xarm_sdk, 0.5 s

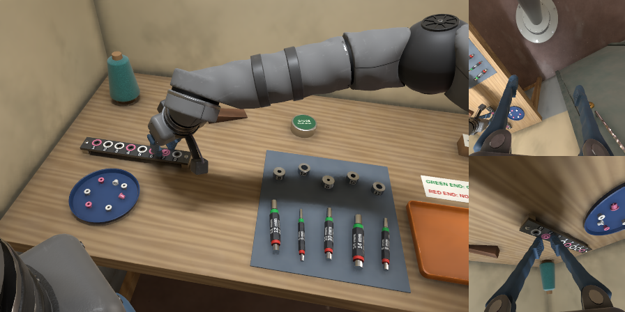R 762 -224 38, 53 -10 -84, 19 98 0, 16. L 390 143 290, 0 0 -100, 13 99 0, 124. Camera 306 113 576, 43 -55 -72, -76 -64 4
right.set_servo_cartesian([761.7, -223.7, 38.0, -179.9, 32.8, 169.2])
right.set_gripper_position(107)
left.set_servo_cartesian([390.3, 142.8, 289.6, -179.9, 0.0, 172.6])
left.set_gripper_position(850)

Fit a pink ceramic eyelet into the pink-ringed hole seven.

right.set_servo_cartesian([762.0, -223.6, 68.1, -179.9, 32.8, 169.2])
right.set_gripper_position(285)
left.set_servo_cartesian([390.4, 142.8, 289.6, -179.9, 0.0, 172.6])
